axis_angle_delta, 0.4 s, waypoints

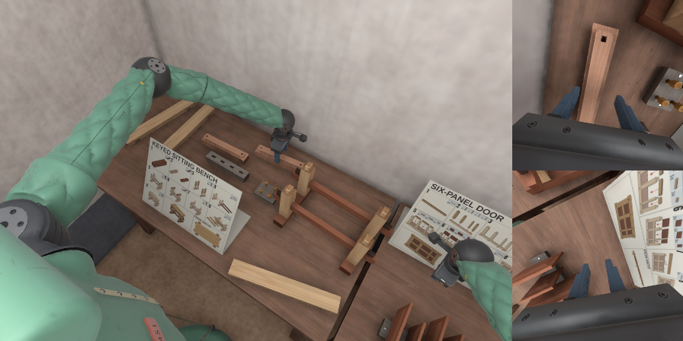R 823 -410 201, 14 0 -99, 99 0 14, 29. L 884 291 77, 0 -2 -100, -96 -28 0, 64. Base. Camera 234 -222 1193, 38 40 -83, 71 -70 -1

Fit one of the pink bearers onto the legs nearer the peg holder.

right position: 0.0 0.0 0.0
left position: 0.8 0.7 -0.8; rotation: 0.88 0.10 0.46 0.8
base: 0.0 0.0 0.0
